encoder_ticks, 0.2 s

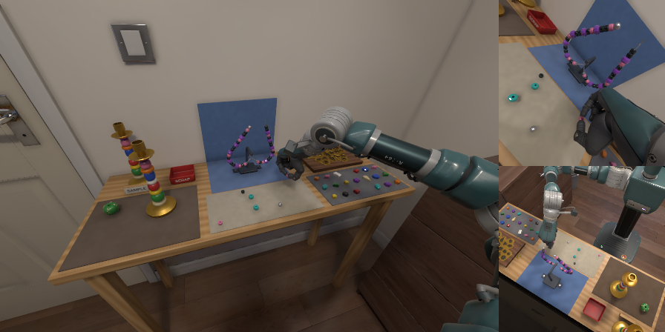R joints 109 73 -97 108 -97 67 -157, 538 -287 55, -1 -5 -100, 97 25 -2, 1, tips 18 34 106, 19 57 108, 6 43 68, -10 40 60, -21 40 55. Torso joints 443. Base. Head -18 33. Camera 137 -32 401, 79 -25 -55, -30 -95 0
3294,2875,949,3282,946,2813,259,1,18,34,106,19,57,108,6,43,68,-10,40,60,-21,40,55,443,0,0,2048,1847,2428

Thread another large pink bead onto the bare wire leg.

3345,2819,989,3252,964,2911,263,1,18,38,105,19,53,106,6,43,66,-10,40,59,-21,40,54,443,0,0,2048,1847,2428
